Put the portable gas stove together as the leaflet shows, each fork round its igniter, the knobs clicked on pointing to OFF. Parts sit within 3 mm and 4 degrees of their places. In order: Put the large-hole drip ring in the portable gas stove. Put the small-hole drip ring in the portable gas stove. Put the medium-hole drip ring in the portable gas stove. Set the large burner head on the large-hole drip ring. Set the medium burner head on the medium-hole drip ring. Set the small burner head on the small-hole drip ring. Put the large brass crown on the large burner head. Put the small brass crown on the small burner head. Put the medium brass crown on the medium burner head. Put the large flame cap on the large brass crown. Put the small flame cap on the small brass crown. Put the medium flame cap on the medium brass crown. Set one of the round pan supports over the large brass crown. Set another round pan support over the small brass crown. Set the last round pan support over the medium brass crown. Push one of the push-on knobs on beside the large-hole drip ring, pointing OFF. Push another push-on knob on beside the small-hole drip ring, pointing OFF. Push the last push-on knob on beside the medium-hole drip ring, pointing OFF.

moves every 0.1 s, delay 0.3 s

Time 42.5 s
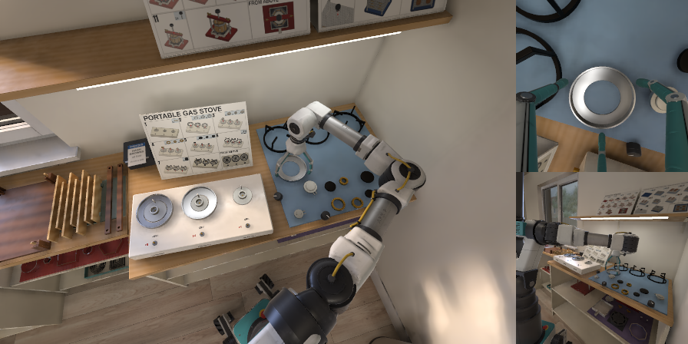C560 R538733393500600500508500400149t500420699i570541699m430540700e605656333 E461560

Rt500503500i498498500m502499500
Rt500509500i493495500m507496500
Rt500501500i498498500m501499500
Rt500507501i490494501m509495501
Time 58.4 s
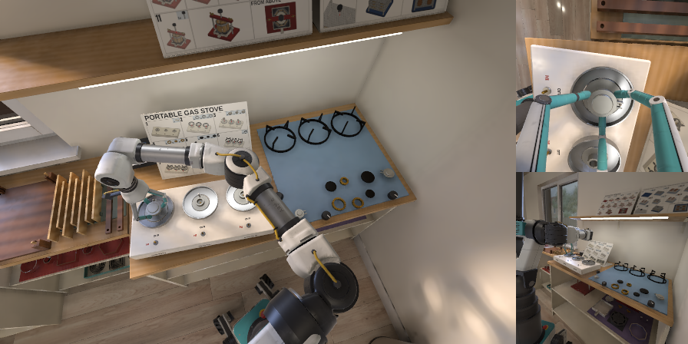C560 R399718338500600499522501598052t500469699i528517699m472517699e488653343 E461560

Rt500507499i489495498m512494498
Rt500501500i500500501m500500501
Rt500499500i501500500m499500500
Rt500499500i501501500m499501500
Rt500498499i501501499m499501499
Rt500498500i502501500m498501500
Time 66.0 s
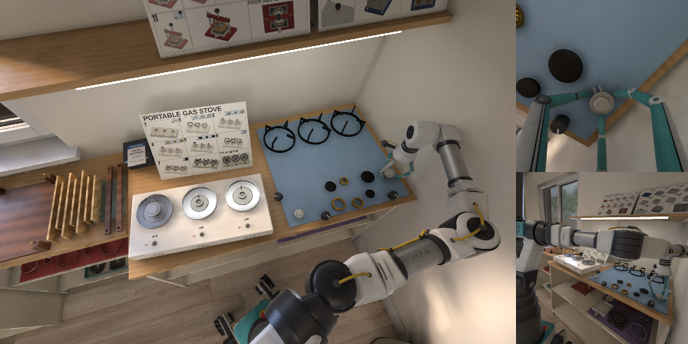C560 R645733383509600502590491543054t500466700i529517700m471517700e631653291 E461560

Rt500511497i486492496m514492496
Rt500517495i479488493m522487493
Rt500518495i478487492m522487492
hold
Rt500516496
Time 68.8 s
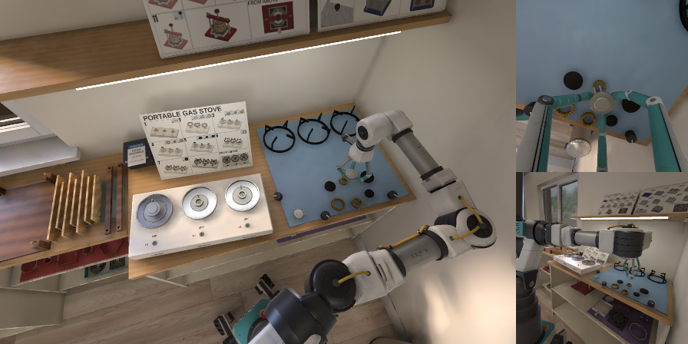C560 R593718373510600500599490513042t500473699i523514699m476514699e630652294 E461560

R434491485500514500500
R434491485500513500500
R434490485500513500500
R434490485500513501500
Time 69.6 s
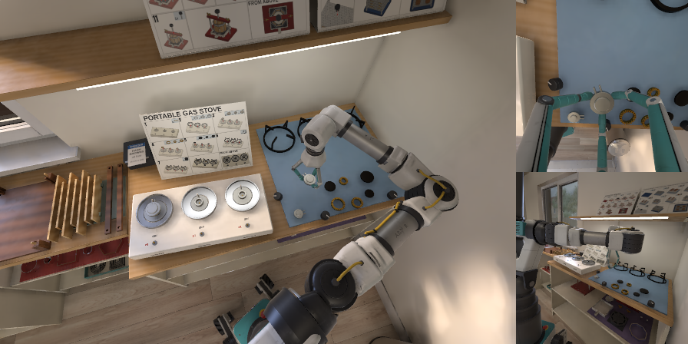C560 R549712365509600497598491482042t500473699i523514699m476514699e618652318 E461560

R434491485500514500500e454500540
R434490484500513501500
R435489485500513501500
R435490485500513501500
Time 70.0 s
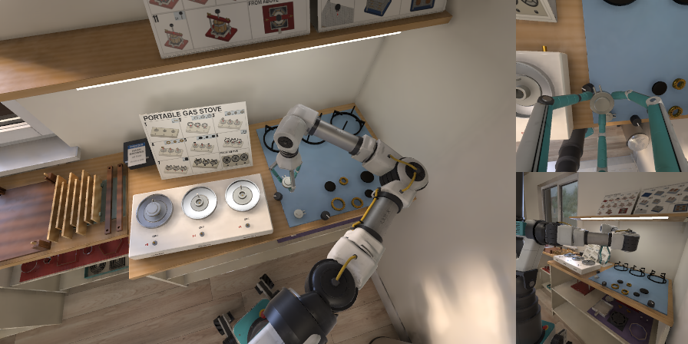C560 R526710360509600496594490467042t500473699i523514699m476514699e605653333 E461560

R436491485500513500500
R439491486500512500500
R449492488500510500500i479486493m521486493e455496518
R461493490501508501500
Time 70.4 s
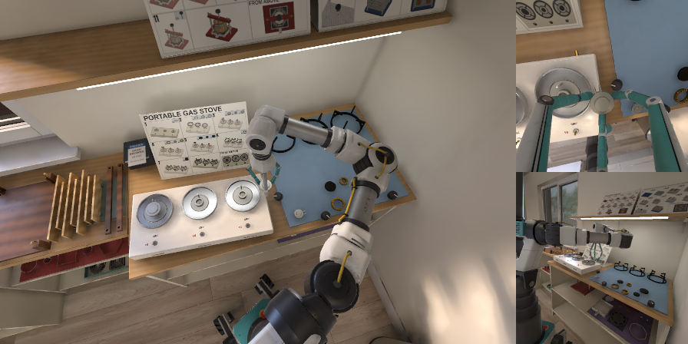C560 R504707356507600494588491453042t500473699i523514699m476514699e587653346 E461560

R473495492501506501500
R481496494500505501500
R489498496
hold
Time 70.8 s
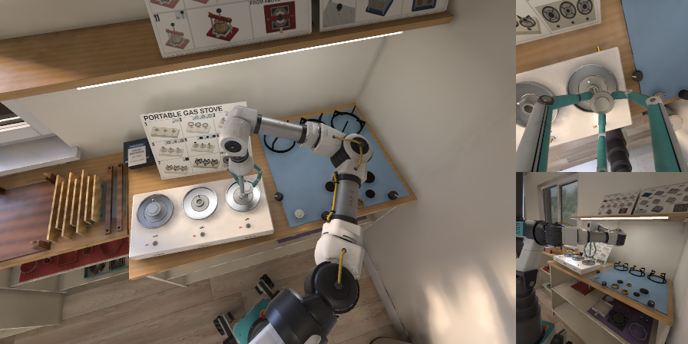C560 R488704352507600494581491443042t500473699i523513699m476514699e571651353 E461560

R498498498
hold
hold
hold
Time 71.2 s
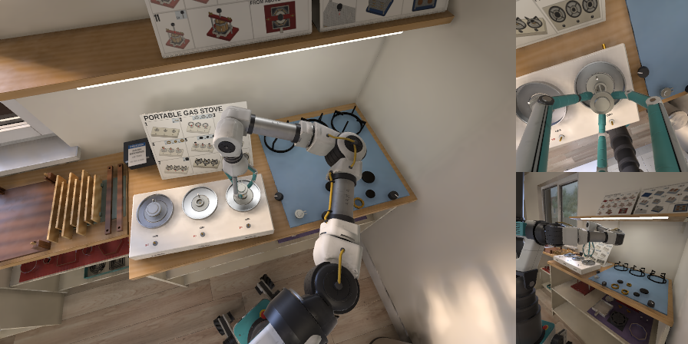C560 R484704351506600493579491440042t500473699i523513699m476514699e566651355 E461560

R501509503501499500500
R502519506
R502527506501499500500
R501526503
R500522500
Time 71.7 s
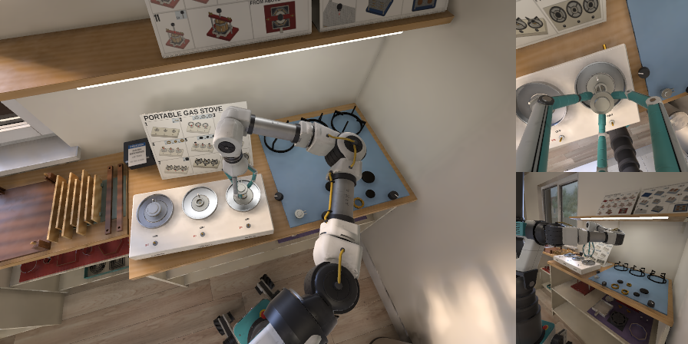C560 R484705352506600494580491440042t500473699i523513699m476514699e566651355 E461560

R500516499
R500513499
R500511499
R500508499
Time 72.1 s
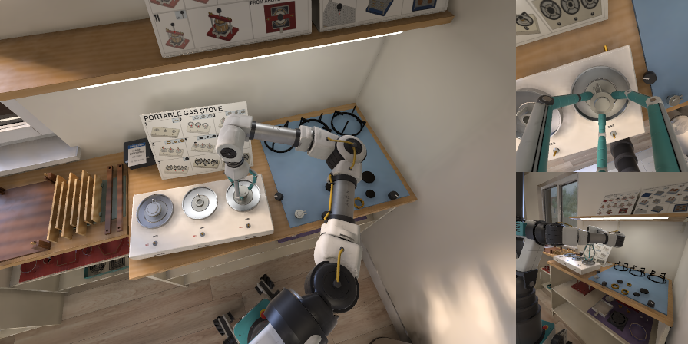C560 R485714353506600494580491441042t500473699i523513699m476514699e568654354 E461560

hold
hold
hold
Rt500512497i484490495m516489495
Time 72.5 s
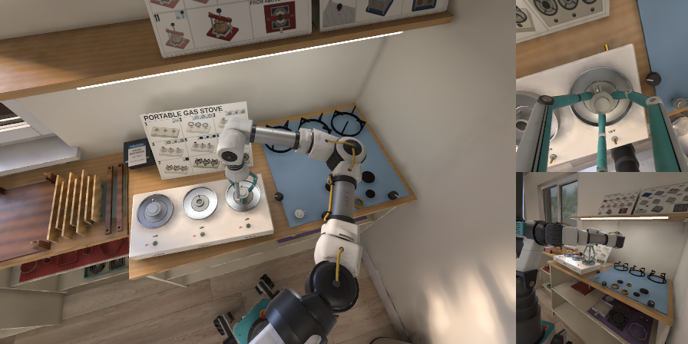C560 R485718353506600494580491441042t500473699i523514699m476514699e568656354 E461560

Rt500504499i495497498m506496498
Rt500499500i501500500m499500500
Rt500499500i501501500m499501500
Rt500498500i502501500m499501500
Rt500498500i502501500m499501500
Rt500495500i505502500m496502500
Rt500496500i504502500
Rm498501500
hold
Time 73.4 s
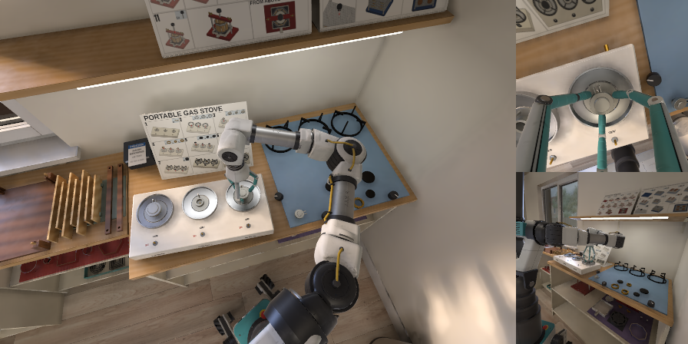C560 R485718353506600494580492441048t500470699i526515699m473516700e568656354 E461560

R500497498
R500487498
R502477499501499501500
R514469500501494502500
R529469501501489502500t500502500i498499500m503498500
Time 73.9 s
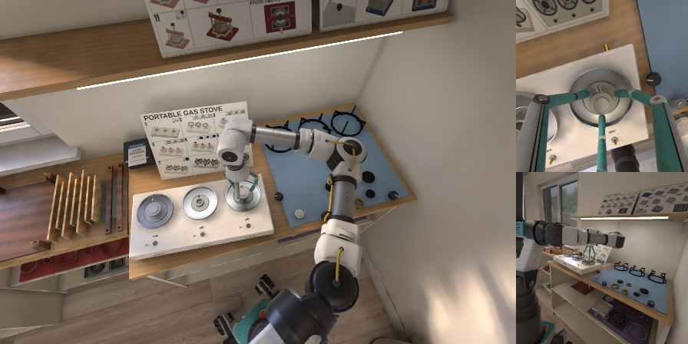C560 R485718353506600494580492441056t500466699i530517699m470517700e568656354 E461560

R547481503501486501500t500504500i496498500m504497500
R558494505501485501500m504498500
R564504506501485501500t500503500i496498499m504498499
R566508507501486501500t500508498i489494497m511494497
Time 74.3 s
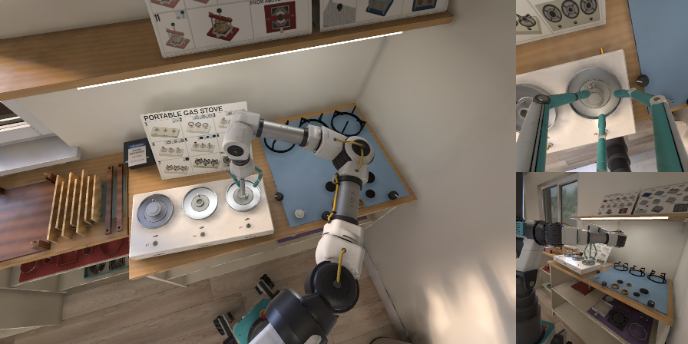C560 R491709354505600496585494447053t500467699i529517699m472516700e573653353 E461560

R566510506501486501500t500501500i498499500m502499500
R565511506501486501500i503501501m497502501
R565512504501486501500i506503502
R565512502501486501500
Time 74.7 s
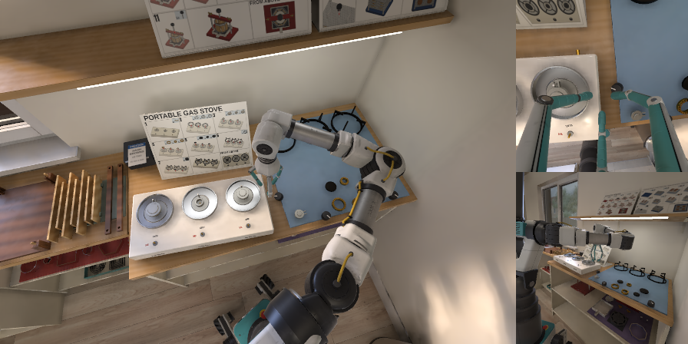C560 R512710356503600498593496463035t500474698i520512698m480511698e592654343 E461560

R566512498501485501500
R566512495501485501500e545496440
R565512491501485501500
R564513488501486502500
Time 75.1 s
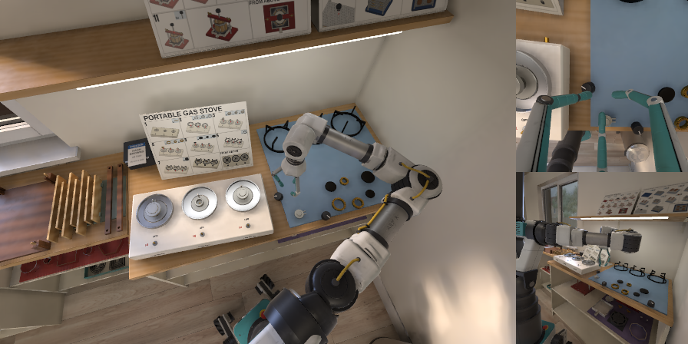C560 R534715358502600499598498479045t500471699i525514700m475515699e612653327 E461560

R563513484500486501500
R560512483500487500500e526498437
R550509484500489500500
R538507487500491500500
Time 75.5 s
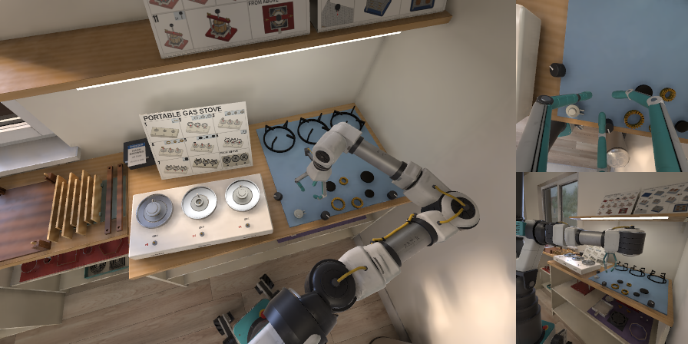C560 R556720356500600501600500496045t500471699i525514700m475515699e626652306 E461560

R523503491
hold
hold
hold
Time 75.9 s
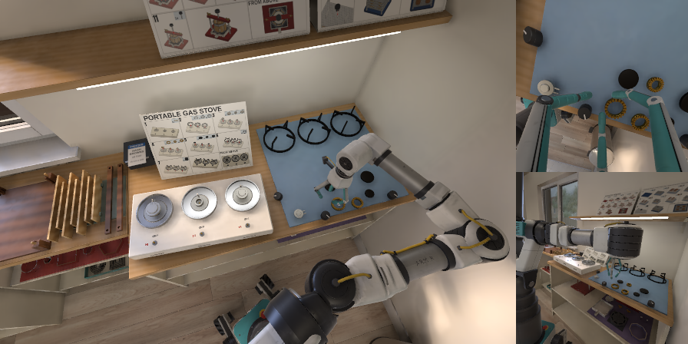C560 R572723351499600501600500509045t500471699i525514700m475515699e633651286 E461560

hold
B502504500
B506515500
B512529500
B517541501
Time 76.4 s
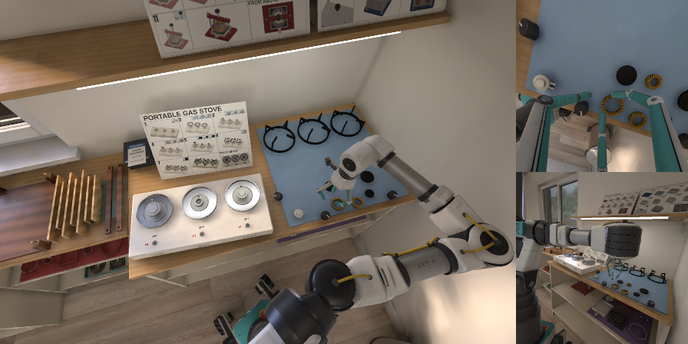C560 R574724351500600501600500510045t500471699i525514700m475515699e634651283 E461560

B521549501
B522551501
B521547501
B517538501
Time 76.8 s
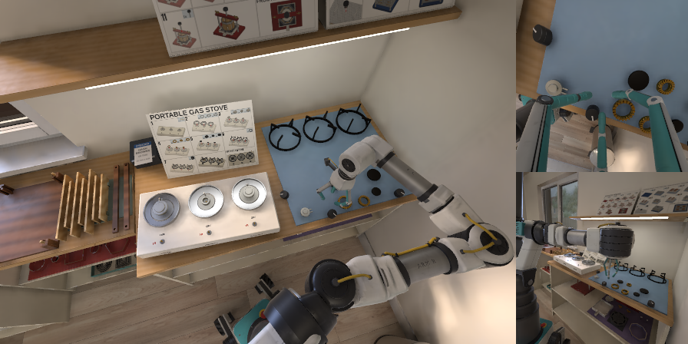C560 R571724349499600500600501510045t500471699i525514700m475515699e627650280 E461560

B512525500
B505511500
R506503502
hold
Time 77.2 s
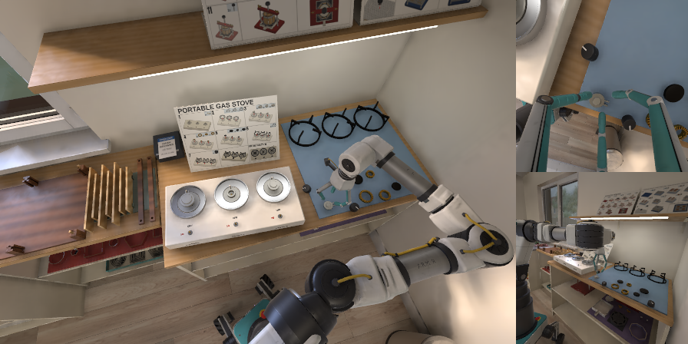C560 R574723351501600501600499510045t500471699i525514700m475515699e636650285 E461560

hold
hold
hold
hold
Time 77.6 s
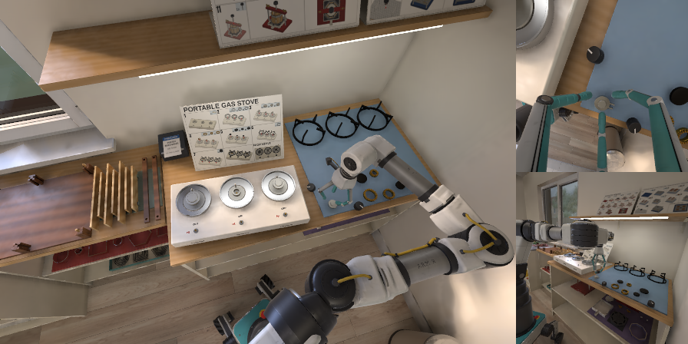C560 R575724352500600500600500510045t500471699i525514700m475515699e635651285 E461560

hold
hold
hold
R503499495
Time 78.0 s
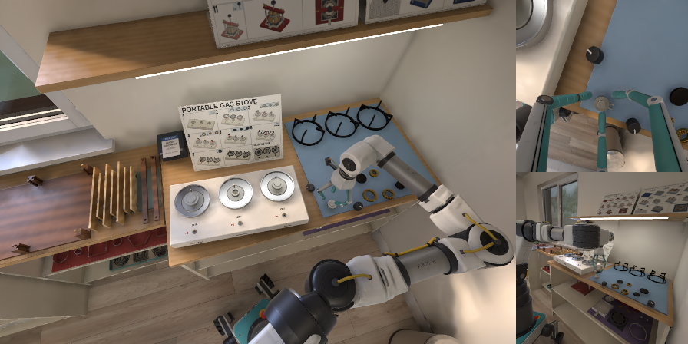C560 R574724351500600501600500510045t500471699i525514700m475515699e633650283 E461560

R506499490
R508499487
R509499487
R506499491
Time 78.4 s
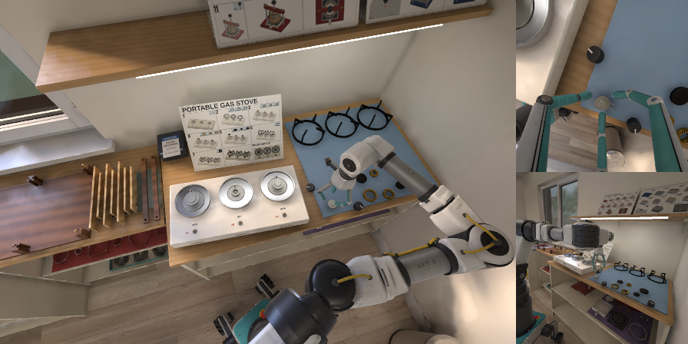C560 R574724350500600500600500510045t500471699i525514700m475515699e634650283 E461560

hold
hold
hold
hold
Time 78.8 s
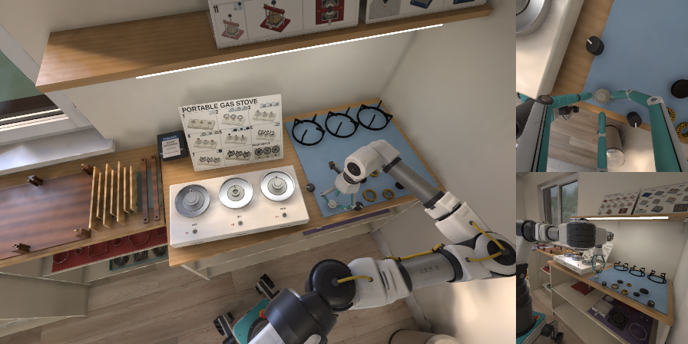C560 R577724347500600501600500510045t500471699i525514700m475515699e635650278 E461560

hold
R499509500499500500500
R498520500499500499500
R498526500e499504507
R498523499
R499514499
